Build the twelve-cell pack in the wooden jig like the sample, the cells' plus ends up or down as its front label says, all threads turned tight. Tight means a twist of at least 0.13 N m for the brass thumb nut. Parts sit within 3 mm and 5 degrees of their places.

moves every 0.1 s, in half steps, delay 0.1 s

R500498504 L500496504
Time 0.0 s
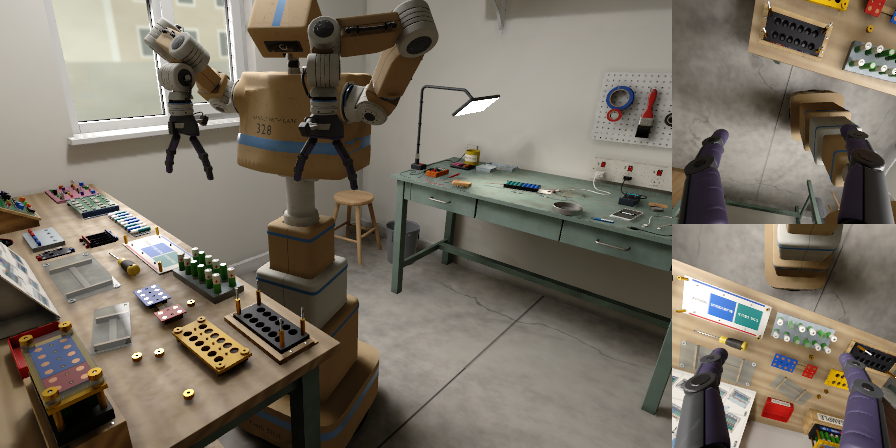C522 R404572522500600500588500452126t500426646i500574647e383490573 L495567484500600500412500548126t500575646i500426647e545487506

R500494504 L500492504
R500482504e496500491 L500482504e497500489
R501468503e491494487 L498468503e498494480
R498458503e494482487 L499456502e497482482
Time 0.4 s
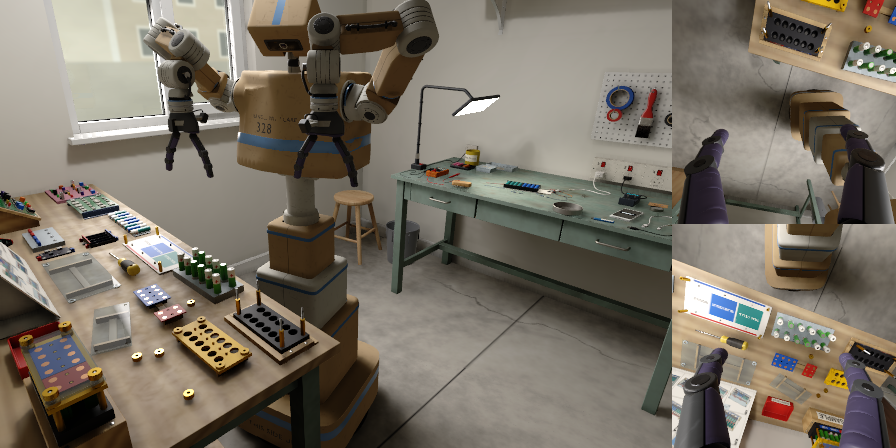C522 R404569523500600500588500452126t500426646i500574647e383490573 L495564484500600500412500548126t500575646i500426647e545487505

R498448503e499474490 L499448502e496472488
R500446504e501470491 L500446504e494466494
R501450506e503470492 L500450504e495460497
R500458504e501470494 L500456504e494460499
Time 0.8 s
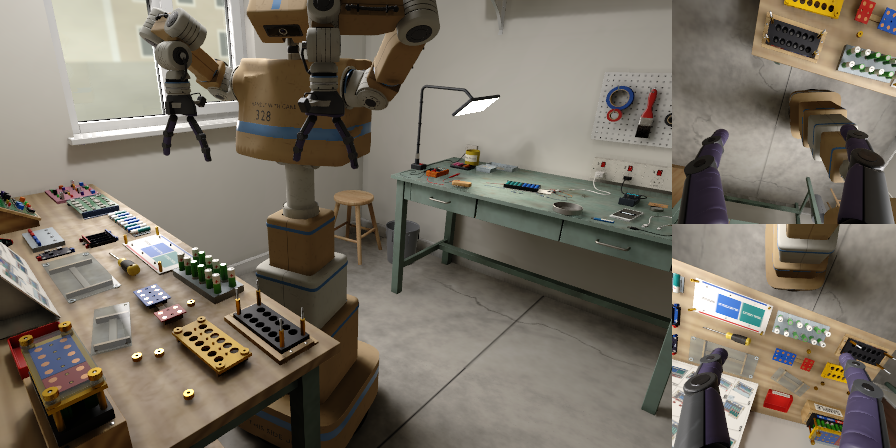C522 R404558522500600500588500452126t500426646i500574647e382484571 L495554484500600500412500548126t500575646i500426647e545481503

R500458504e503464495 L498456503e494460499
R500454504e504460498 L498454503e494458499
R500454504e504458498 L500454504e496458500
R500458504e504460498 L500456504e496460500
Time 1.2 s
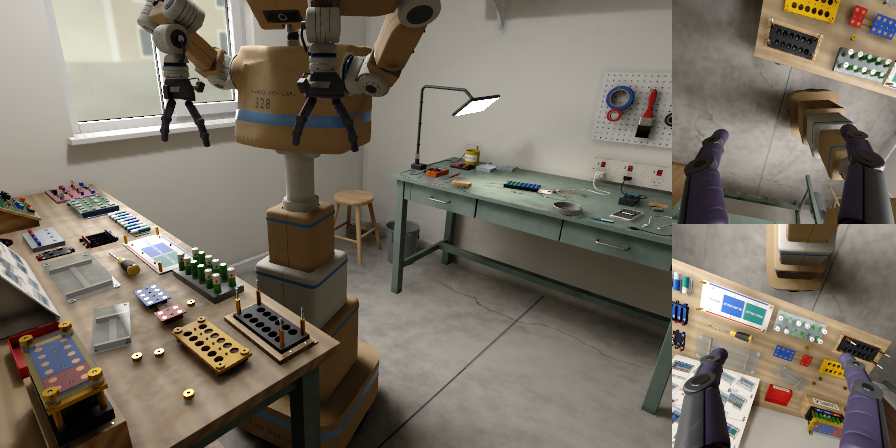C522 R404550522500600500588500452126t500426646i500574647e382476571 L495546484500600500412500548126t500575646i500426647e545472503

R500460504e504462498 L500458504e495460497
R498460503e502462497 L500460504e495462497
R498468503e499468494 L498468503e496466495
R500482504e499480494 L498480503e496478495
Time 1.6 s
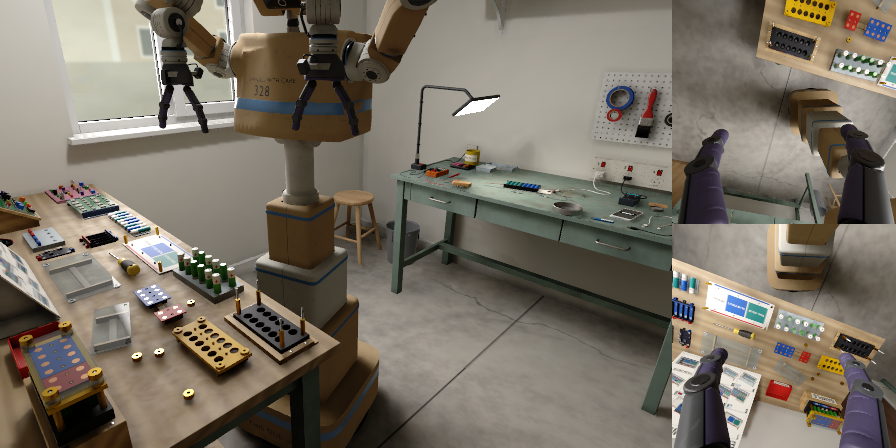C522 R404541522500600500588500452126t500426646i500574647e382467571 L495536484500600500412500548126t500575646i500426647e545463503

hold
hold
R500496504
hold
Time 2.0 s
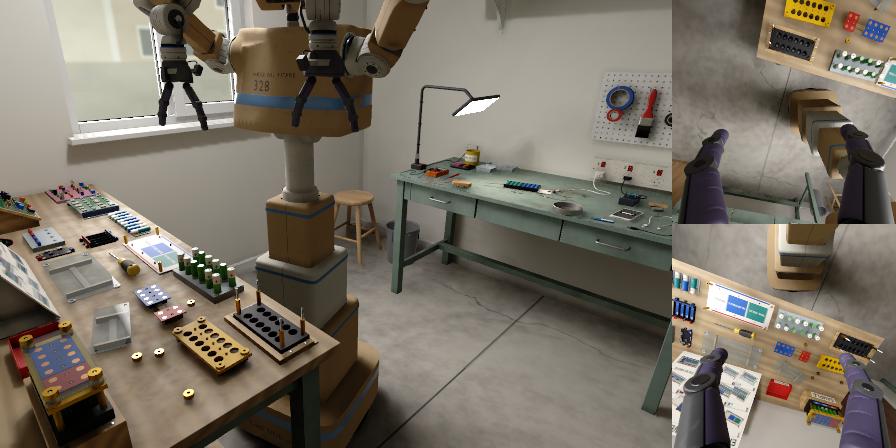C522 R404540522500600500588500452126t500426646i500574647e381465570 L495535484500600500412500548126t500575646i500426647e545460503

hold
B501502500
B503507500
B506515501
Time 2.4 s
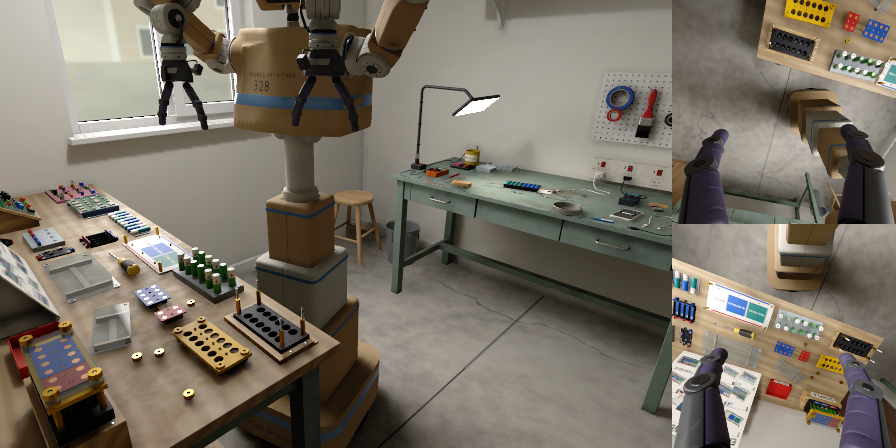C522 R405540522500600500588500452126t500426646i500574647e382465570 L495535484500600500412500548126t500575646i500426647e545460502

B509524502
B512532502
B515539502
B518546503
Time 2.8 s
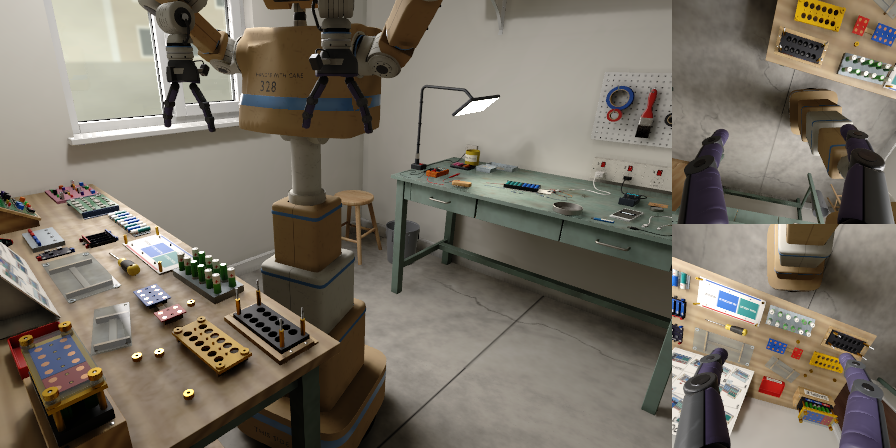C522 R413540513500600500588500453126t500426646i500574647e389465562 L504535475500600500412500547126t500575646i500426647e552460495

B520551503
B522555503
B524560504
B525563504
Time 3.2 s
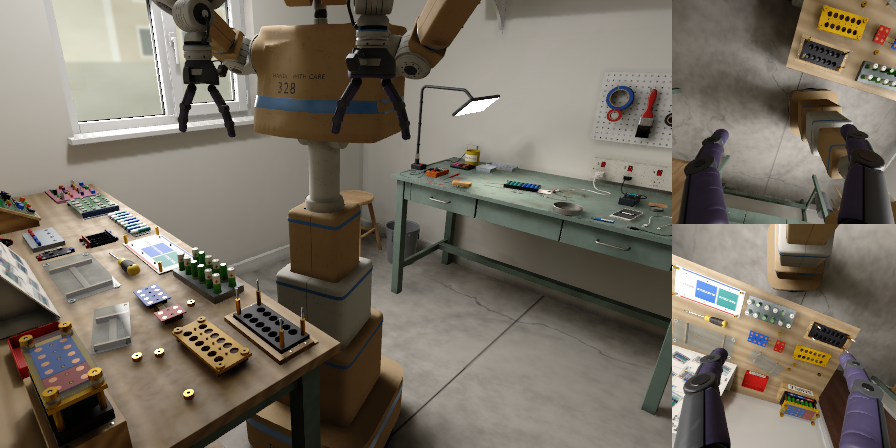C522 R429540493500600500589500454126t500426646i500574647e404465544 L521535456500600500411500546126t500575646i500426647e568460478

B526566504
B525565504
B526566504
B525565504
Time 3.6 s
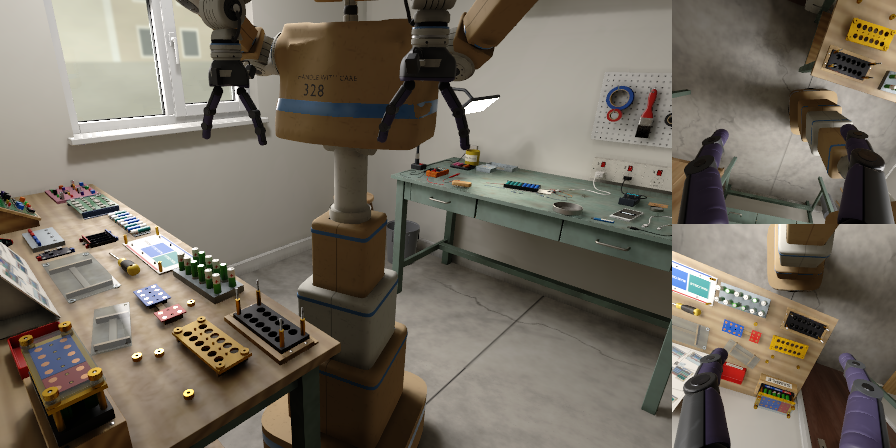C522 R450540469500600500589500455126t500426646i500574647e424465520 L542535433500600500411500545126t500575646i500426647e589460456

B524562504
B523559504
B522554504
B519549503
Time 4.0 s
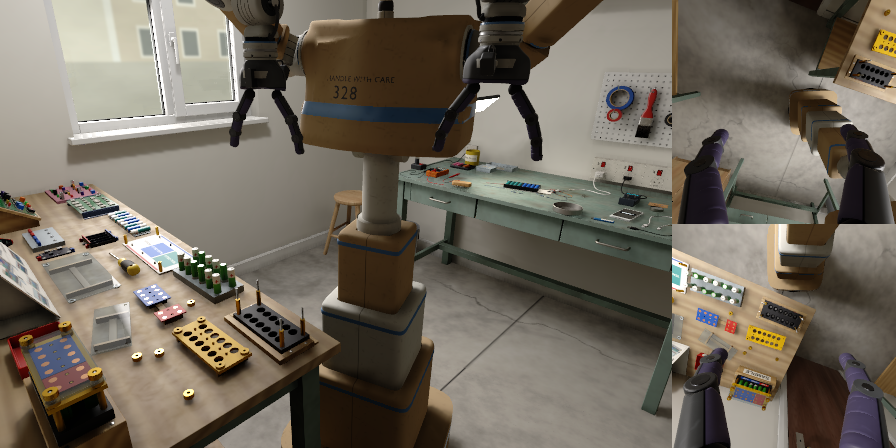C522 R470540448500600500590500456126t500426646i500574647e443465497 L563535413500600500410500544126t500575646i500426647e609460436

B517543502
B514537502
B512530502
B508521502
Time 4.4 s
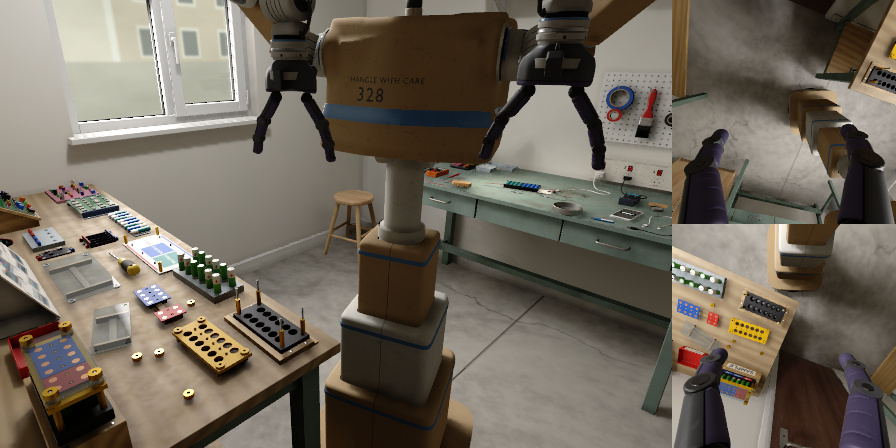C522 R484540433500600500590500456126t500426646i500574647e457465482 L576535399500600500410500544126t500575646i500426647e624460421

B505512501
hold
hold
hold
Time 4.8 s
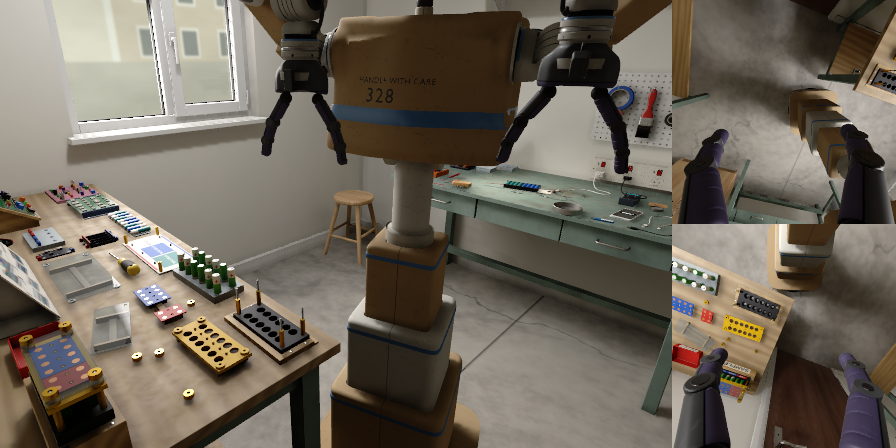C522 R487540429500600500590500457126t500426646i500574647e461465477 L579535396500600500410500543126t500575646i500426647e628460417

hold
hold
hold
hold
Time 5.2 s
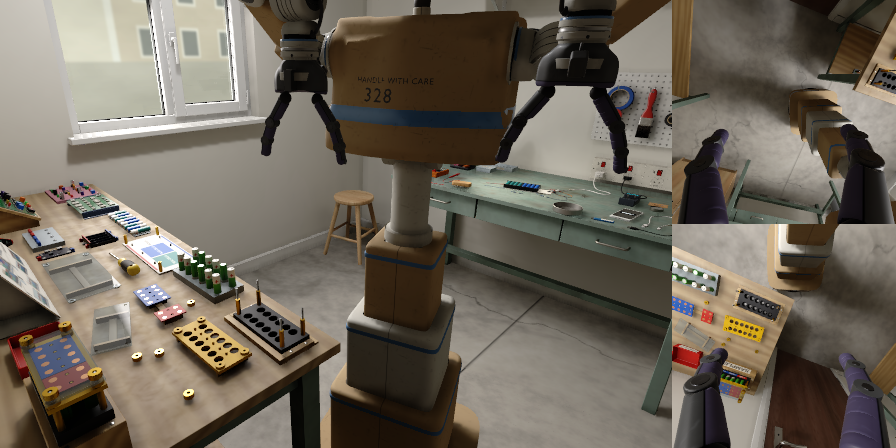C522 R487540429500600500590500457126t500426646i500574647e462465476 L580535395500600500410500543126t500575646i500426647e629460417

hold
hold
hold
R488514516500496500500t500506500i500493500e485502505
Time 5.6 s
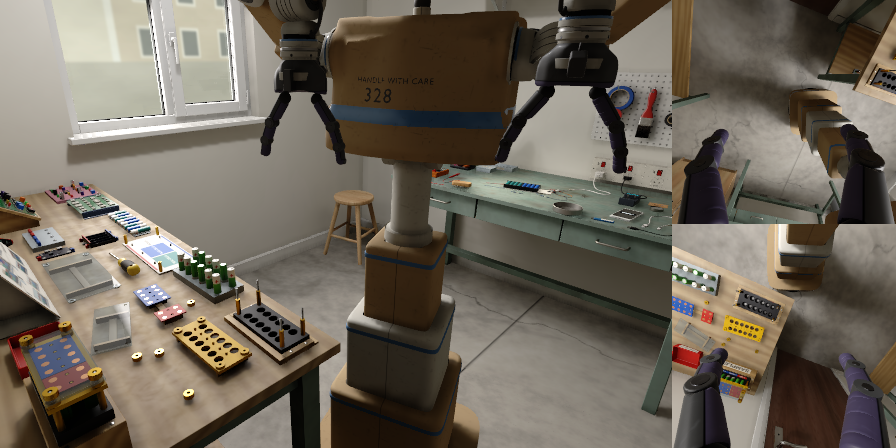C522 R487540430500600500590500457126t500426646i500574647e462465476 L579535396500600500410500543126t500575646i500426647e628460417

R473530528500492500500t500512500i500488500e463502514
R456548541500488500500i500489500e447502524
R445562550500486500500t500510499i500490499e443502530
R441570557498484499500t500507500i500489500e438514532
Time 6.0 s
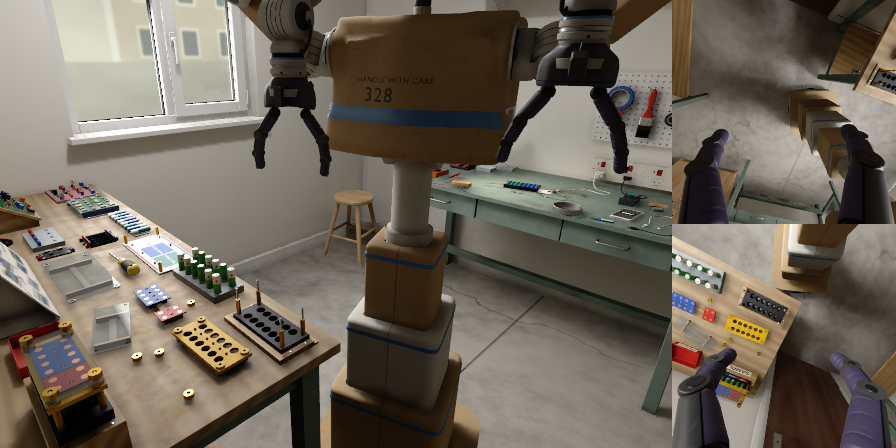C522 R480548436499600500593501463108t500437646i500562647e454465480 L579535395500600500410500543126t500575646i500426647e628460417

R443568557498484499500t500506500i500489500
R443568557500482500500t500505500i500488500
R441570557500482500500t500506500i500489500
R442568556500484500500t500507500i500489500
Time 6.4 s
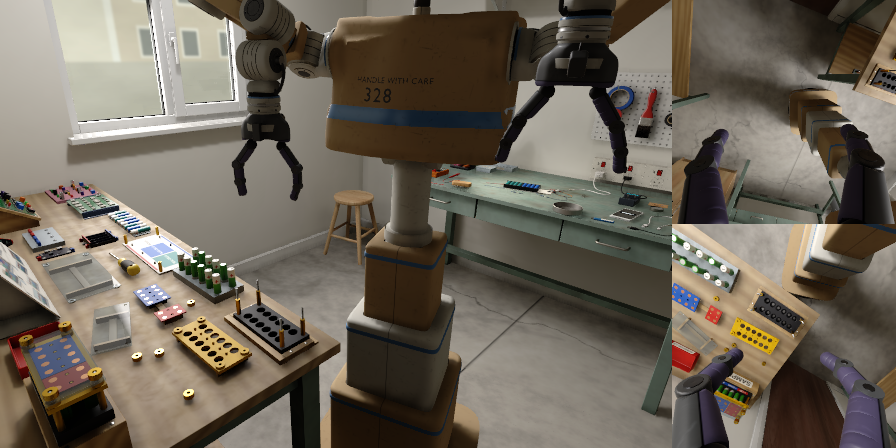C522 R467564447500600500597500475087t500445646i500549647e440470487 L579535396500600500410500543126t500575646i500426647e629460417

R442568556500484500500t500508500i500488500
R442568556500482500500t500508500i500488500
R442570556500482500500t500508500i500488500
R443568554500484500500t500508500i500488500e458556540
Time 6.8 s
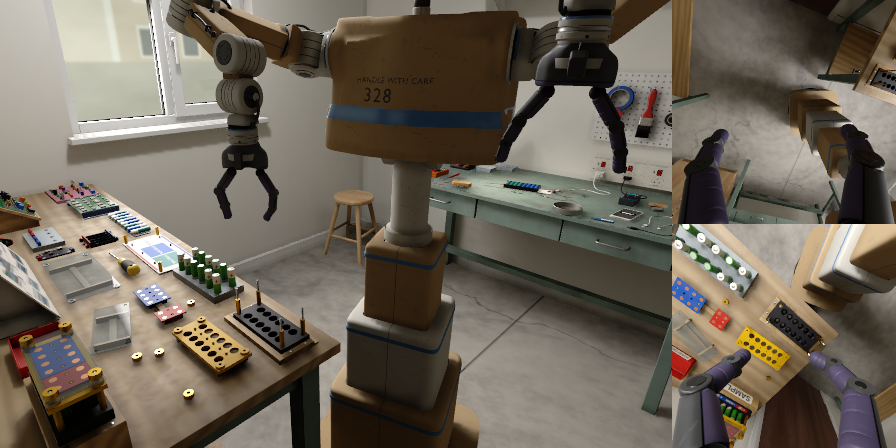C522 R455580459500600500599500488065t500454646i500536647e428479494 L579535396500600500410500543126t500575646i500426647e629460417

R443568554500484500500t500508500i500488500e453572553
R442570556499484502500t500511500i500489500e457572558
R440570554499484502500t500512500i500494500e466562559
R442570556499482502500t500512500i500496500e474562557
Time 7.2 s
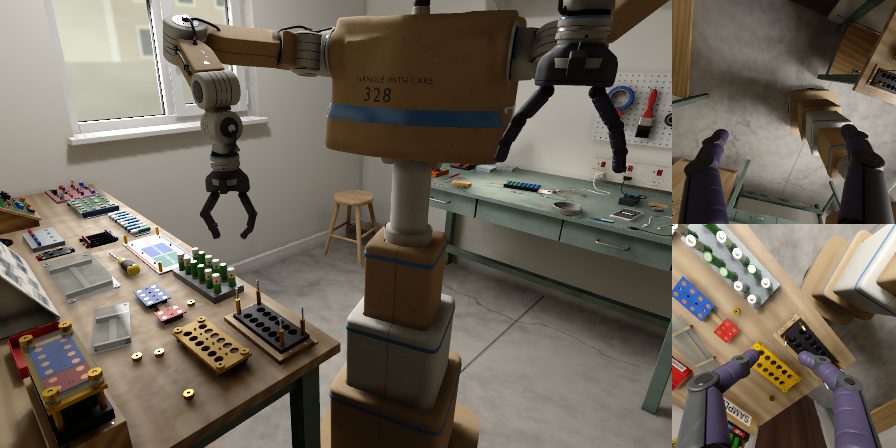C522 R442595470501600500600499500041t500465646i500523647e419493506 L579535396500600500410500543126t500575646i500426647e629460417

R445568553499482502500t500512500e481556557
R448566550499484502500t500507498i500487496e487546551
R452566546500484500500t500504500i500499500e493546541
R469556530t500509497i500488495
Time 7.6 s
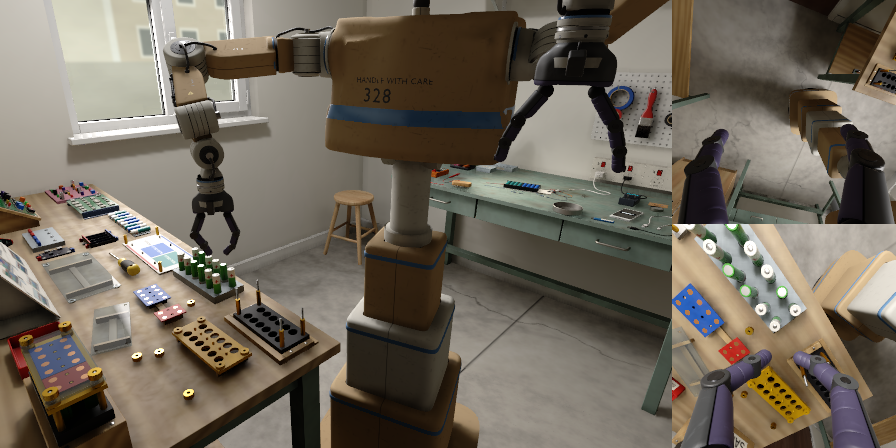C522 R430611481500600500599500513021t500478645i500516645e414505518 L579535396500600500410500543126t500575646i500426647e628460417

R487542513499496502500t500501501i500505502
R498520503t500500501
hold
R503498502i500504501
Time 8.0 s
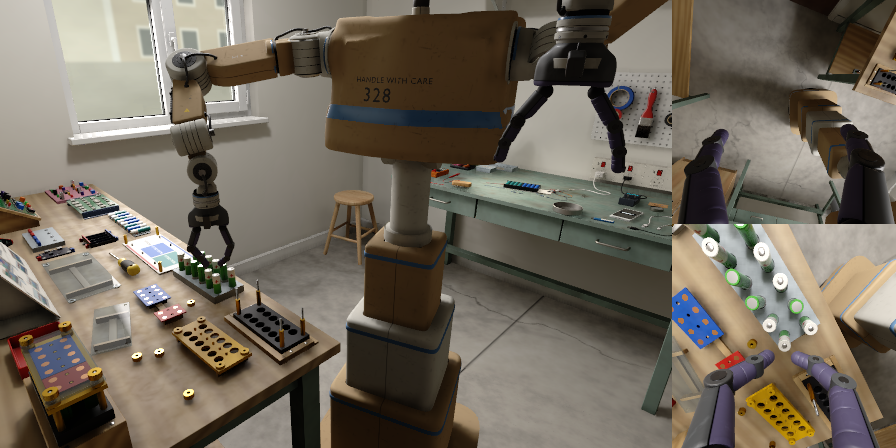C522 R426619484500600500599500516020t500480646i500517646e414511521 L579535396500600500410500543126t500575646i500426647e628460417

hold
hold
hold
R502494501
R503494502
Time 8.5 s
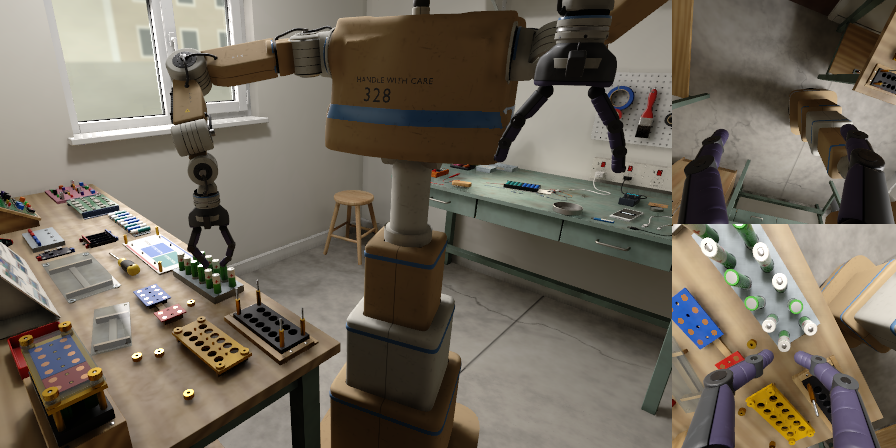C522 R426619484500600500599500516023t500480646i500520647e414511521 L579535396500600500410500543126t500575646i500426647e628460417

R503494502
hold
hold
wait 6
R502518501
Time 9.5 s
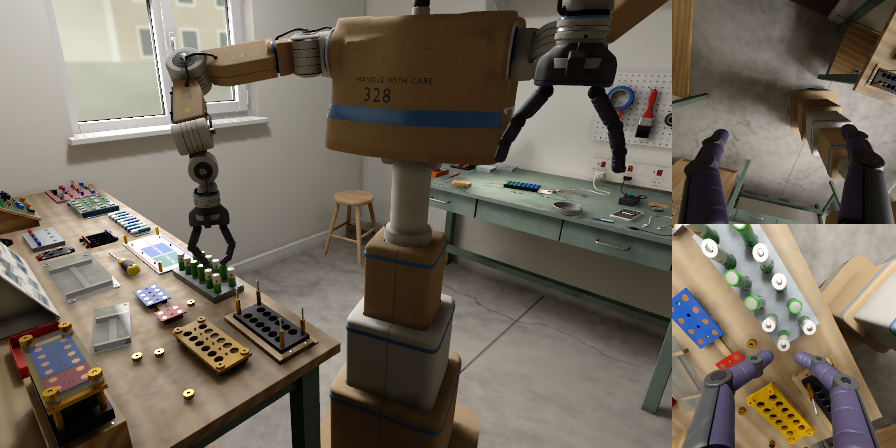C522 R426618484500600500599500516023t500480646i500520647e414511521 L579535396500600500410500543126t500575646i500426647e628460417

R502540501
R501544503
R501534503
R503520502
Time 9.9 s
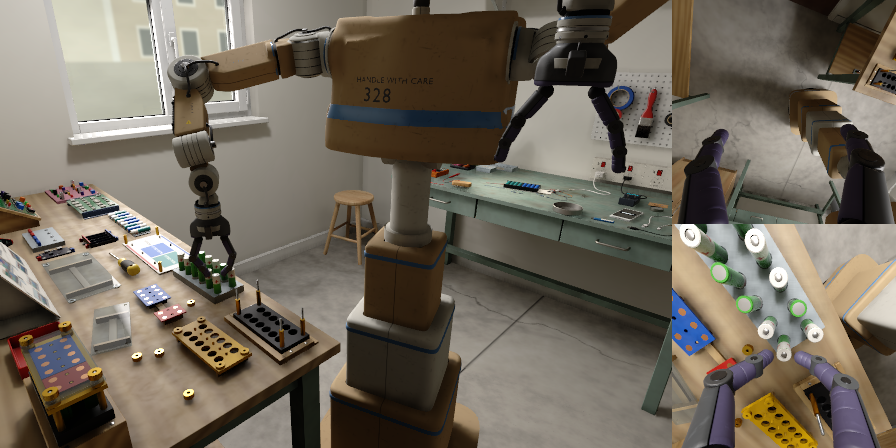C522 R426626484500600500599500516023t500480646i500520647e415515519 L579535396500600500410500543126t500575646i500426647e628460417

R503508502
hold
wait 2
Rt500506500i500494500
R502496501500498500500
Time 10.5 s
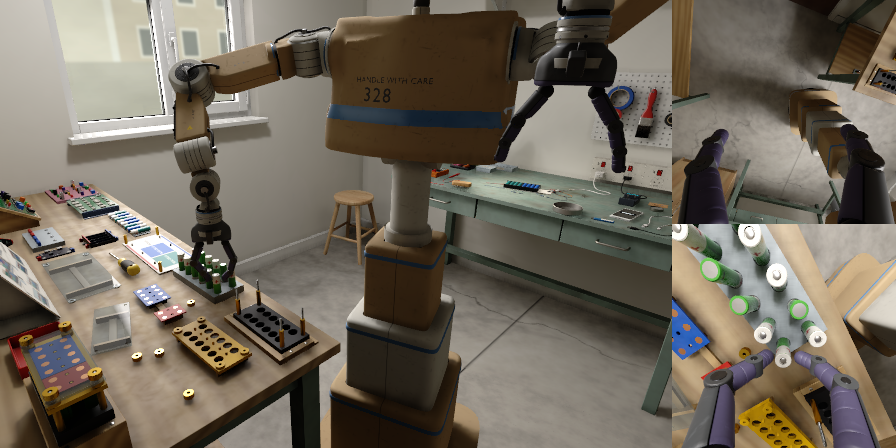C522 R427629484500600500599500516023t500480646i500520647e416517518 L579535396500600500410500543126t500575646i500426647e628460417

Rt500506500i500494500
R502498501500502500500t500501499i500498499
Rt500507497i500489496
R502494501t500513494i500481491
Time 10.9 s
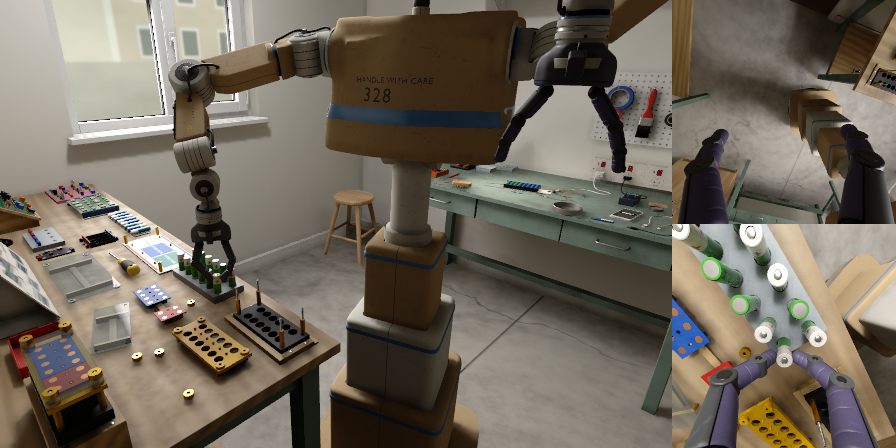C522 R427629484500600500599500516015t500484647i500516648e416517518 L579535396500600500410500543126t500575646i500426647e628460417

R502472501t500517492i500475488
R501446503t500516493
R501418503t500516493
R506398499500498500500
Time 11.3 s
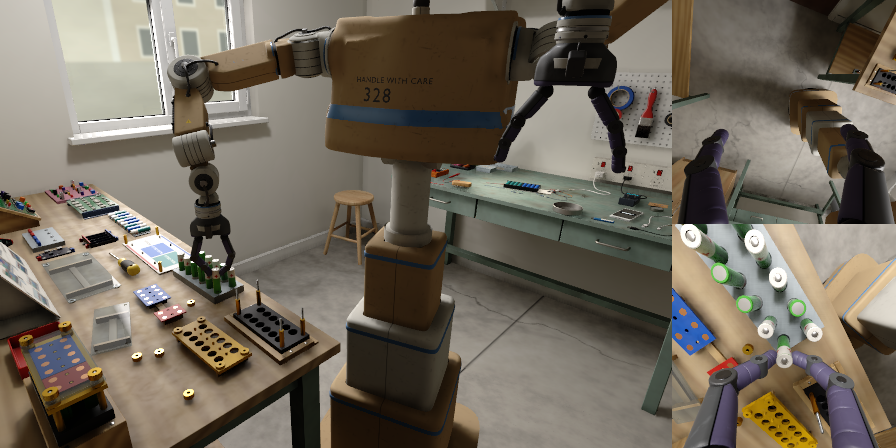C522 R426623484500600500599500516012t500486645i500514646e415514520 L579535396500600500410500543126t500575646i500426647e628460417

R520402487500494500500
R541420469500488500500e503460469
R565452449501478498500
R580482437503472499500
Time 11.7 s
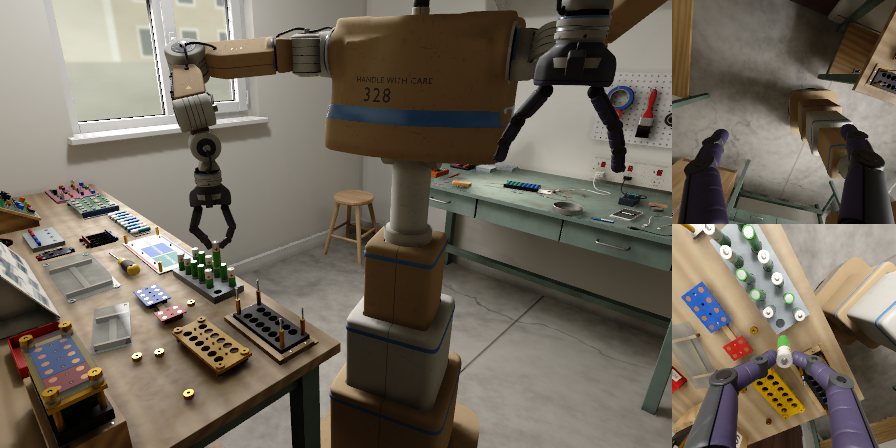C522 R431604481500600499598500520012t500486645i500514646e413504522 L579535396500600500410500543126t500575646i500426647e628460417

R588496430502470501500
R588498430500472500500
R587496432498472499500e552502405
R590496431498470499500e561498406
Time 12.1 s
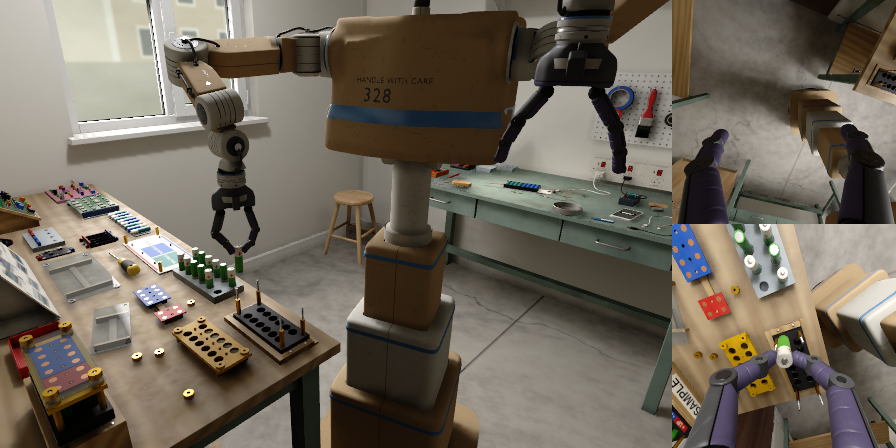C522 R448602466500600500592500540012t500486645i500514646e420504502 L579535395500600500410500543126t500575646i500426647e628460417

R587496432500470500500
R586496434500472500500
R580500437498472499500
R572504441498472499500
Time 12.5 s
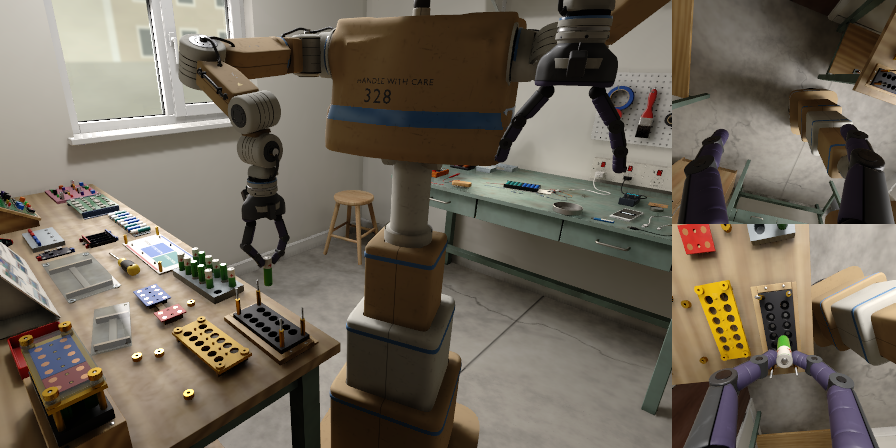C522 R467602451500600500581500559012t500486645i500514646e435504483 L579535396500600500410500543126t500575646i500426647e628460417

R547516463498482499500
R524526484
R509522496
hold
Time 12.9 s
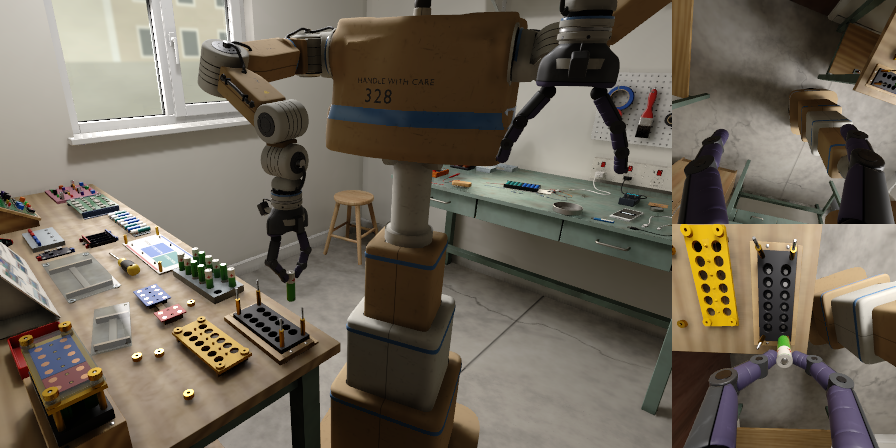C522 R478606442500600500572500570012t500486645i500514646e446508474 L580535395500600500410500543126t500575646i500426647e628460417

hold
R499498502
hold
hold
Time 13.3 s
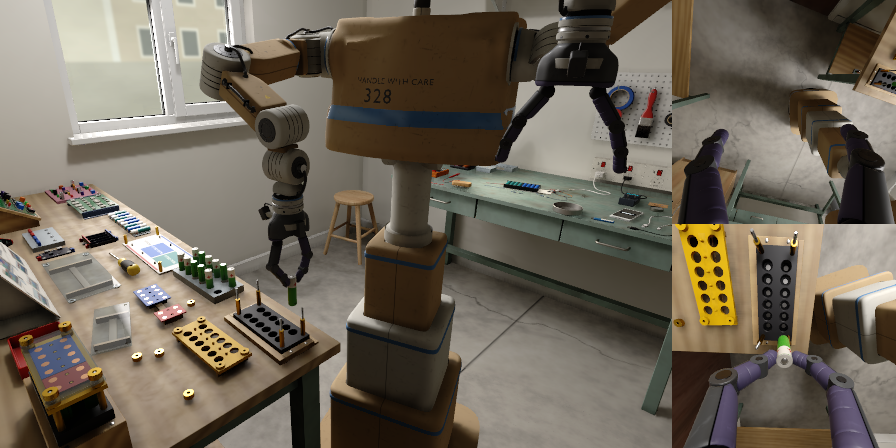C522 R479607441501600500572500570012t500486645i500514646e447508474 L579535396500600500410500543126t500575646i500426647e628460417

hold
hold
hold
R496498507
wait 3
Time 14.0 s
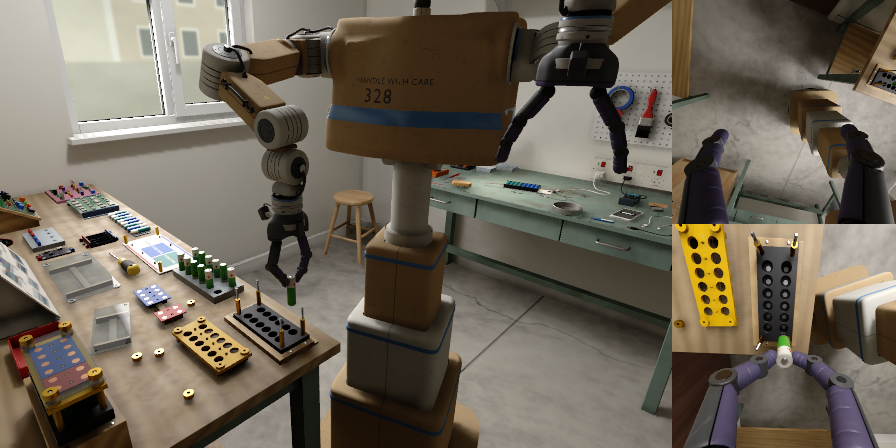C522 R478607441500600500572500570012t500486645i500514646e446509474 L579535396500600500410500543126t500575646i500426647e628460417

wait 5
R499520502503500499500
R496548502
R496566502501500498500
R498572503
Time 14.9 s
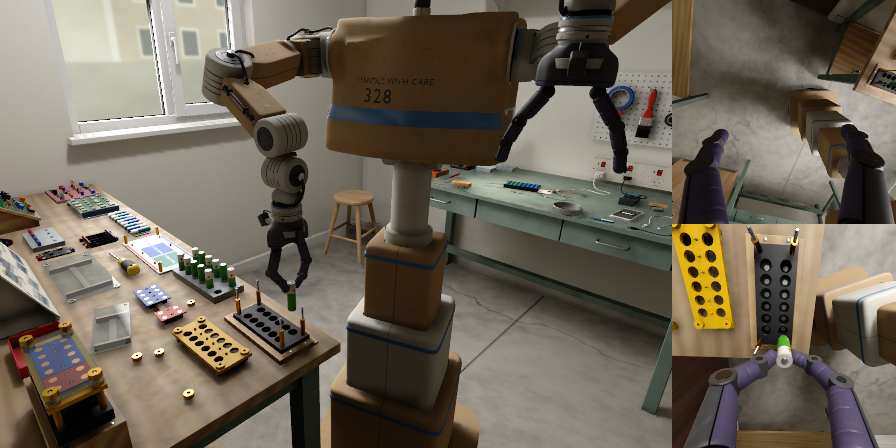C522 R478612441501600501572498570012t500486645i500514646e448512474 L579535396500600500410500543126t500575646i500426647e628460417

R501558503
R501538503
R499526502
R499518502
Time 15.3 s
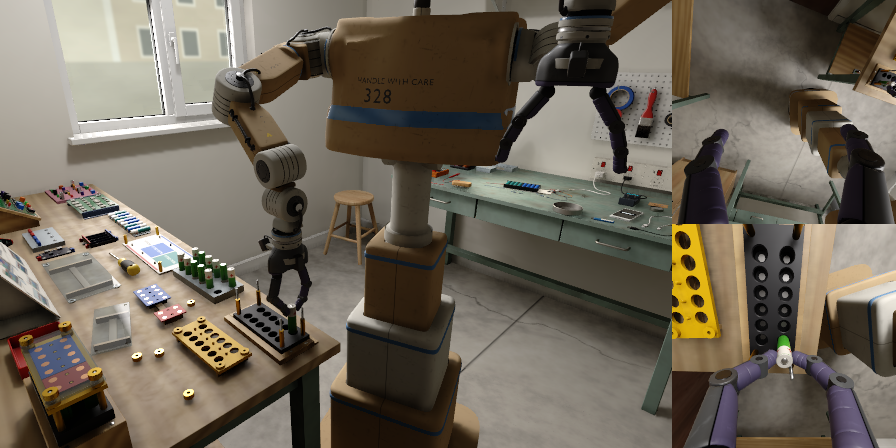C522 R478625441502600502572498570012t500486645i500514646e452521474 L579535396500600500410500543126t500575646i500426647e628460417

R500510504
R501502503
R499500502
hold
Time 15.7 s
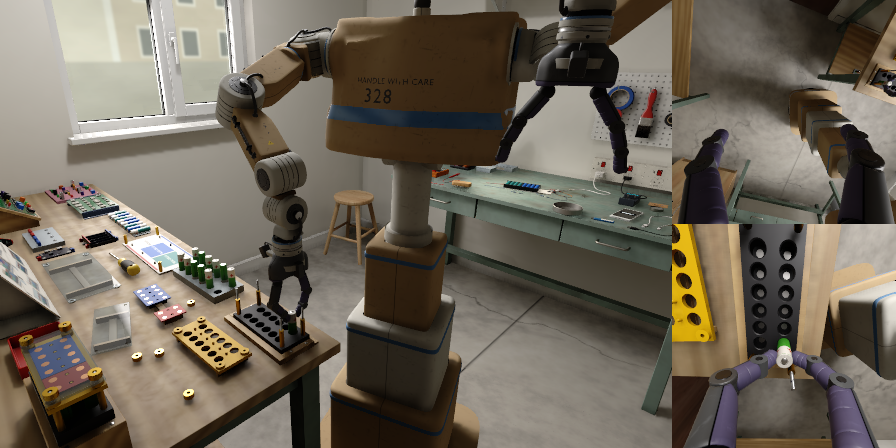C522 R478629441501600501572498570012t500486645i500514646e453523474 L579535396500600500410500543126t500575646i500426647e628460417

hold
R500496504
hold
hold
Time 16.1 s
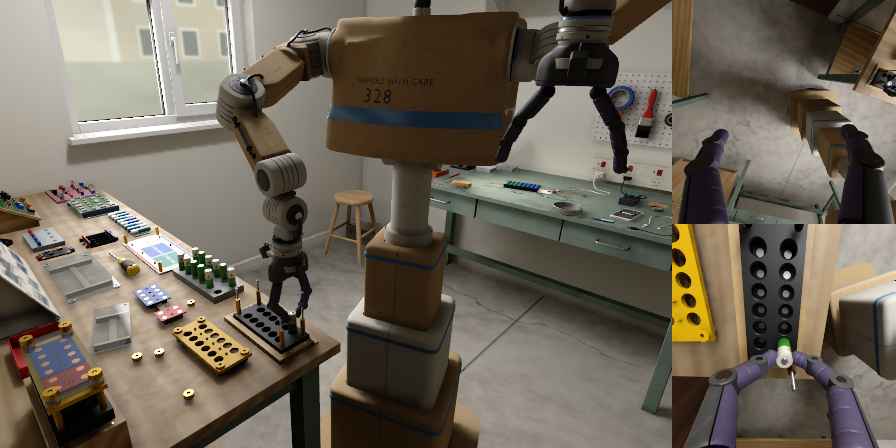C522 R478629441501600501572498570012t500486645i500514646e453523474 L579535396500600500410500543126t500575646i500426647e628460417

R499498502500498500500t500512495i500482492
Rt500504499i500494498
Rt500499500i500501500
R500494504500502500500t500497500i500503500
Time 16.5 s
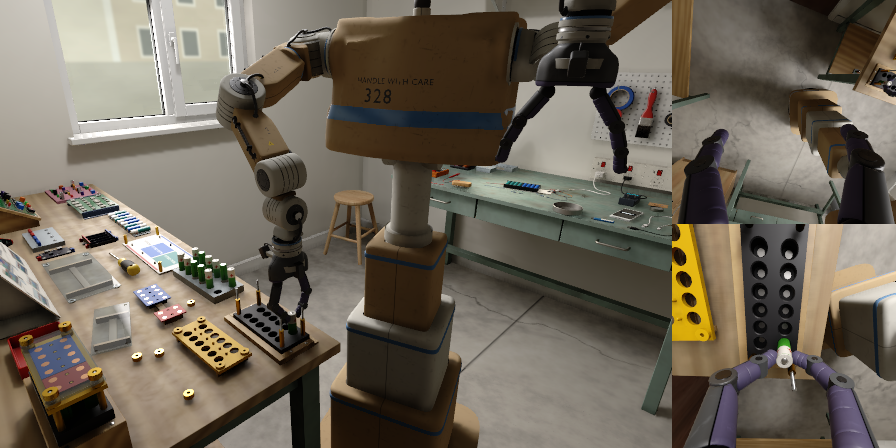C522 R478629441501600501571498570013t500485646i500515647e453523474 L579535396500600500410500543126t500575646i500426647e628460417

R500476504t500496500i500503500
R497454505
R490434513500502500500i500502500e474452500
R481426526500506500500t500499500
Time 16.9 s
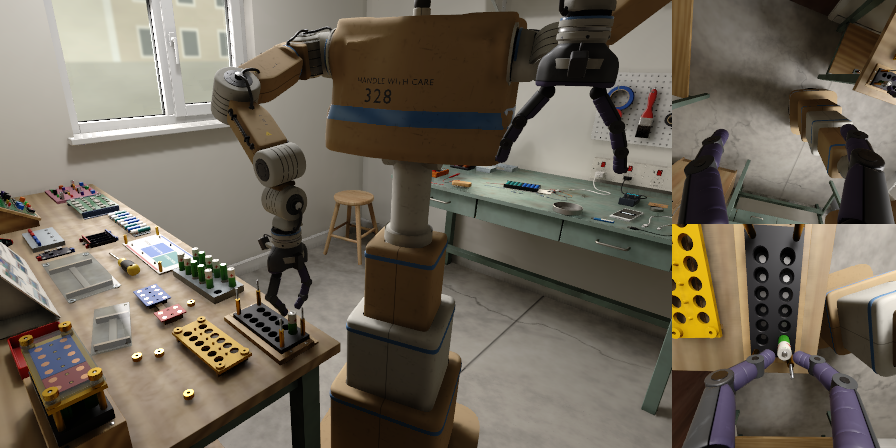C522 R478624441501600501572498570020t500481646i500518647e451520474 L579535395500600500410500543126t500575646i500426647e628460417

R462450549500516500500t500499500
R442478570500524500500
R432494578500528500500
R430498581500528500500
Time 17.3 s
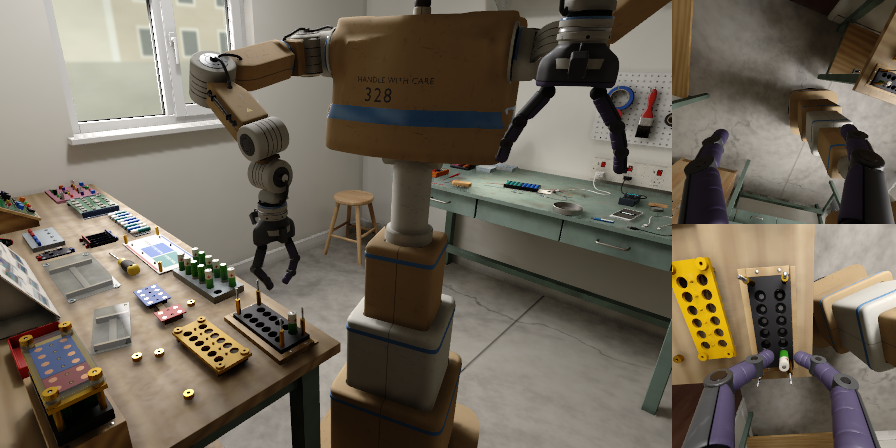C522 R468614453501600500580499559022t500480646i500519647e438512481 L579535396500600500410500543126t500575646i500426647e628460417

R433500581500526500500
R433498581502526501500e443490575
R432498582502528501500e451490578
R437498578500526500500e457492584
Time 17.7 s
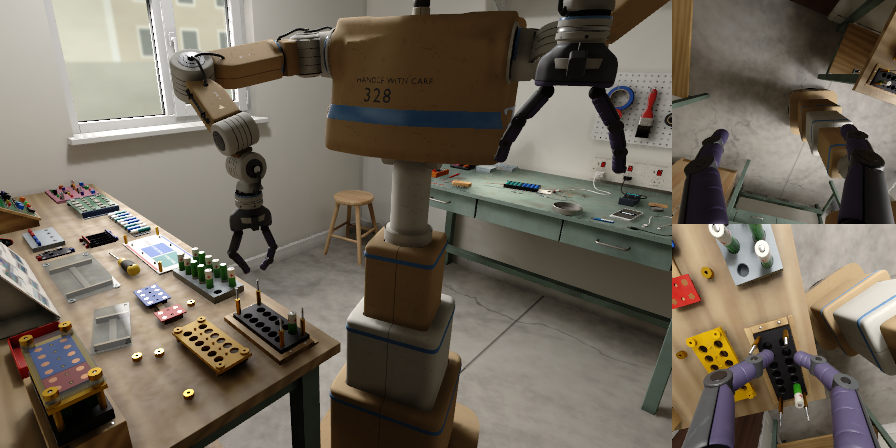C522 R453614470501600500591499542022t500480646i500519647e423511498 L579535396500600500410500543126t500575646i500426647e629460417

R436500580500526500500e463494590
R437502578500526500500e470494590
R442514570501524503500
R454526554501520503500
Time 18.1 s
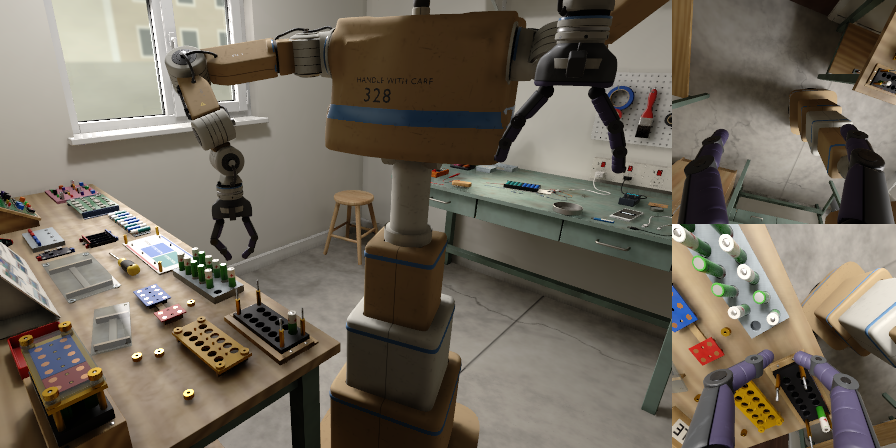C522 R440614485501600500597499525022t500480646i500519647e414510518 L579535396500600500410500543126t500575646i500426647e628460417

R474534533
R490536515500504500500
R500522504
R502506501
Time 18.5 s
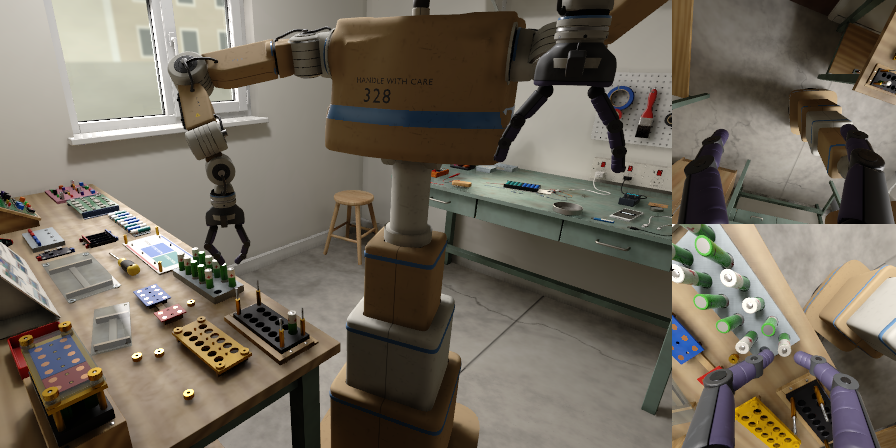C522 R434622492500600500599500516022t500480646i500519647e413513526 L579535396500600500410500543126t500575646i500426647e628460417

R503498499
hold
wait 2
R503496499
R506496499
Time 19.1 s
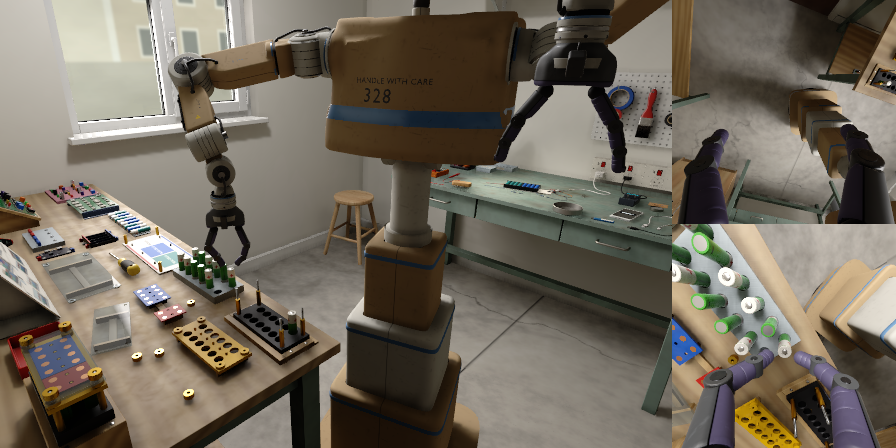C522 R434623492500600500599500516022t500480646i500519647e414513525 L579535396500600500410500543126t500575646i500426647e628460417

hold
hold
hold
R502510501
R502524501
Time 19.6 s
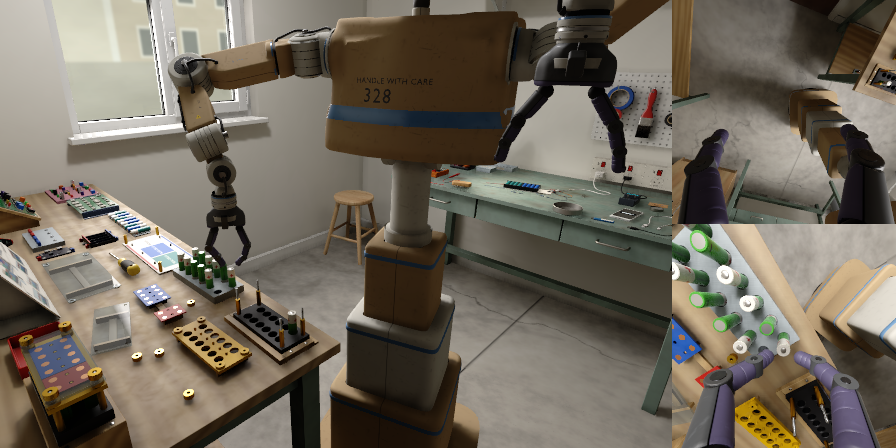C522 R434622492500600500599500516022t500480646i500519647e414513525 L579535396500600500410500543126t500575646i500426647e628460417

R502526501
R502520501
R501510503
R501504503
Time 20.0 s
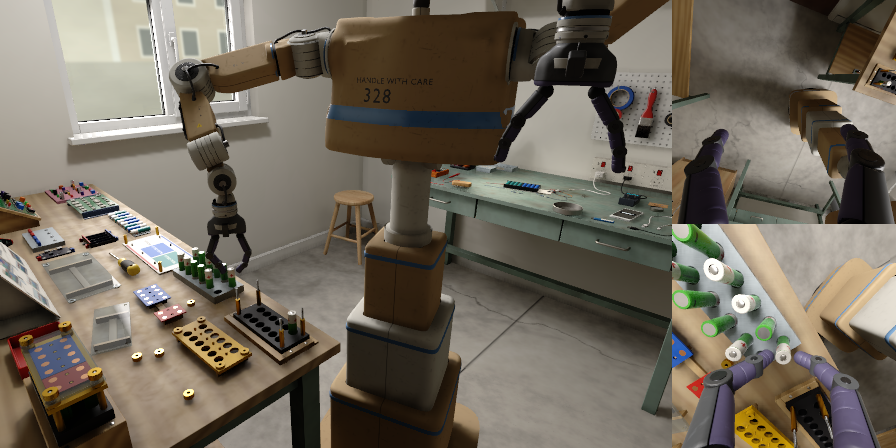C522 R434628492500600500599500516022t500480646i500519647e415517523 L579535396500600500410500543126t500575646i500426647e628460417

hold
hold
hold
R502498501500498500500t500505500i500495500
hold
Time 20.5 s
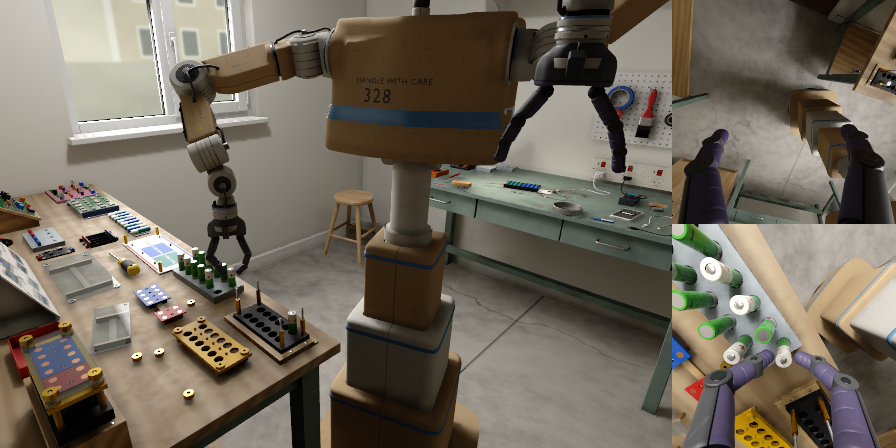C522 R434629492500600500599500516022t500480646i500519647e415517523 L579535396500600500410500543126t500575646i500426647e628460417

Rt500505500i500495500
R502496501500502500500t500501500i500499500
Rt500506497i500490496
R502492501t500512495i500482492
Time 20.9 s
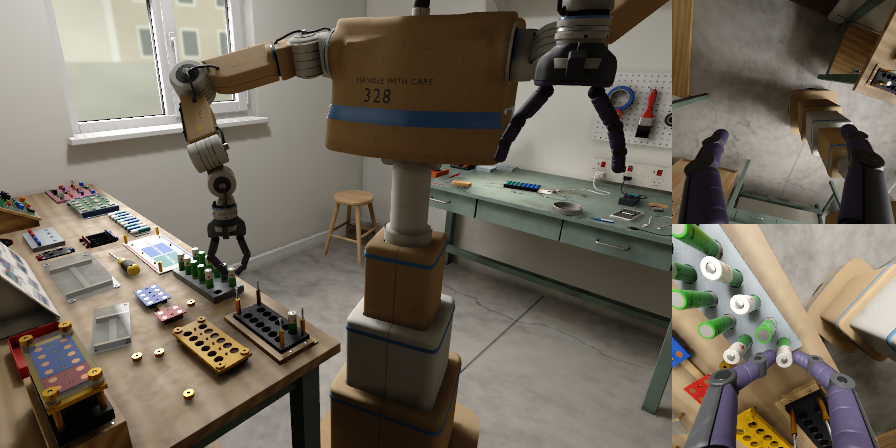C522 R434629492500600500599500517015t500484646i500516647e415517523 L579535396500600500410500543126t500575646i500426647e628460417

R502472501t500516493i500476488
R502448501i500477489
R503420502
R504400500e489442517
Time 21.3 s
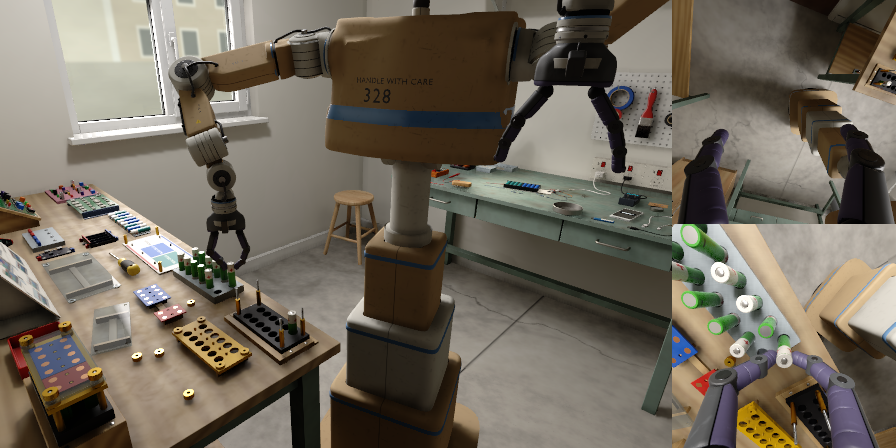C522 R434623492500600500599500516012t500486645i500514646e414514525 L579535396500600500410500543126t500575646i500426647e628460417

R515402483e496446491
R529418461502502501500e504464460
R546450434e512482425
R559480414500504500500e526496394
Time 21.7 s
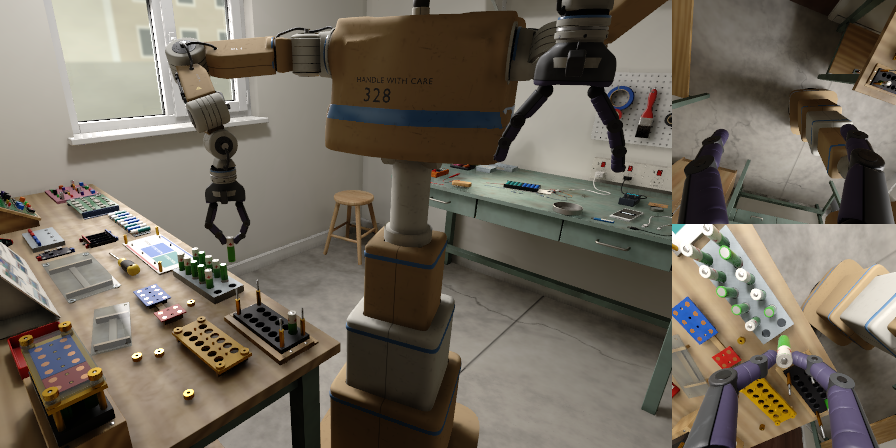C522 R436606489500600499599500516012t500486645i500514646e413504525 L579535396500600500410500543126t500575646i500426647e628460417

R563496407
R565498408500504500500
R563496410500504500500
R561496413500504500500
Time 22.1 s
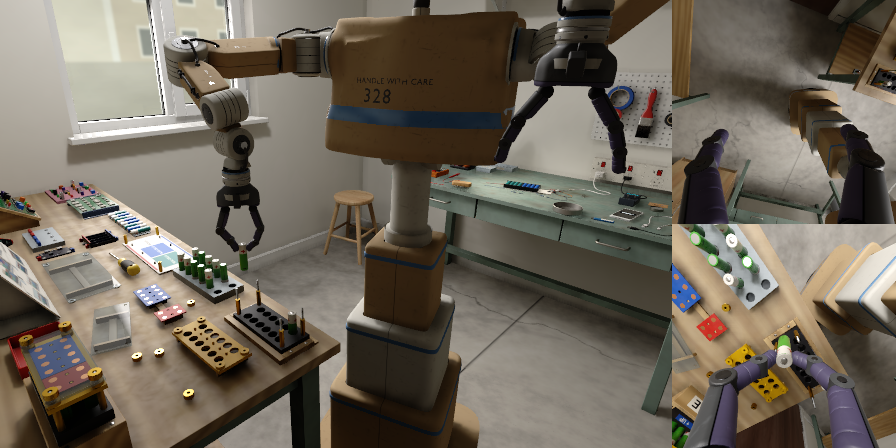C522 R450602468500600500599500513012t500486645i500514646e420504502 L579535395500600500410500543126t500575646i500426647e628460417

R563496410498504499500
R561498411498504499500
R559500414498504499500
R555504419500504500500
